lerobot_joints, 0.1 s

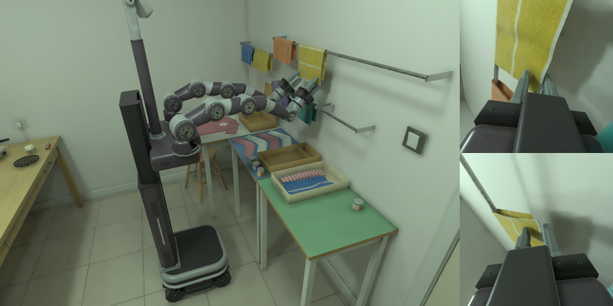R joints -8 70 12 39 0 -71 90, 789 -93 515, 75 10 65, 64 9 -76, 30. L joints -9 67 20 32 1 -69 -90, 787 83 511, 76 -10 64, 63 -10 -77, 30. Torso joints 792. Base. Camera -25 -1298 927, 22 83 -50, 95 -29 -6
{"right_j1.pos": -7.5, "right_j2.pos": 69.7, "right_j3.pos": 11.8, "right_j4.pos": 38.9, "right_j5.pos": 0.0, "right_j6.pos": -71.0, "right_j7.pos": 90.4, "right_grip.pos": 32, "left_j1.pos": -8.6, "left_j2.pos": 66.5, "left_j3.pos": 20.2, "left_j4.pos": 32.4, "left_j5.pos": 0.9, "left_j6.pos": -68.9, "left_j7.pos": -90.0, "left_grip.pos": 32, "t1.pos": 791.8, "forward.pos": 0.0, "left.pos": 0.0, "turn_left.pos": 0.0}

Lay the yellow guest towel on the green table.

{"right_j1.pos": -7.6, "right_j2.pos": 69.5, "right_j3.pos": 11.8, "right_j4.pos": 39.1, "right_j5.pos": 0.1, "right_j6.pos": -71.0, "right_j7.pos": 90.3, "right_grip.pos": 26, "left_j1.pos": -8.6, "left_j2.pos": 66.4, "left_j3.pos": 20.3, "left_j4.pos": 32.5, "left_j5.pos": 0.9, "left_j6.pos": -68.9, "left_j7.pos": -90.0, "left_grip.pos": 27, "t1.pos": 791.8, "forward.pos": 0.0, "left.pos": 0.2, "turn_left.pos": 0.0}
